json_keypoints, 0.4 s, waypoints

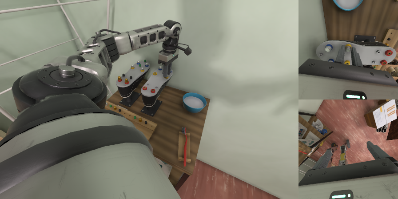R 379 -270 263, 0 0 -100, 0 -100 0, 110. L 461 495 179, 0 0 -100, -94 -35 0, 20. Base. Head 58 44. Camera 84 70 530, 38 61 -69, 85 -53 0
{"right": {"points": [378.9, -270.3, 382.7, 378.9, -205.2, 262.7, 379.0, -335.2, 262.7]}, "left": {"points": [461.0, 495.4, 298.9, 442.5, 488.0, 178.8, 480.4, 502.2, 178.9]}, "base": [0.0, 0.0, 0.000], "head": [1.010, 0.768]}

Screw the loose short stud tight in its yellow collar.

{"right": {"points": [378.9, -270.3, 382.6, 378.9, -205.2, 262.6, 378.9, -335.2, 262.6]}, "left": {"points": [460.6, 495.3, 298.5, 447.5, 480.3, 178.5, 474.6, 510.3, 178.6]}, "base": [-0.2, 0.1, 0.000]}
